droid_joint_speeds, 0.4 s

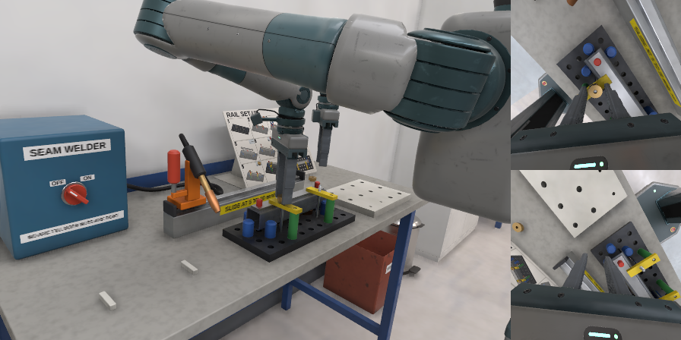R joints 95 47 -99 118 -90 84 26, 531 -228 157, 0 0 -100, -70 71 0, 38. L joints 101 20 -112 123 88 -70 162, 455 43 121, 0 0 -100, 87 -49 0, 39. Torso joints 770. Base. Camera -98 726 444, 67 -69 -28, -71 -71 6

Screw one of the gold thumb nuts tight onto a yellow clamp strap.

[0.00, 0.00, 0.00, 0.00, 0.00, 0.00, 0.00, 0.70, 0.00, 0.01, 0.00, 0.00, 0.00, 0.00, 0.00, 1.00, 0.000, 0.000, 0.000, 0.000]
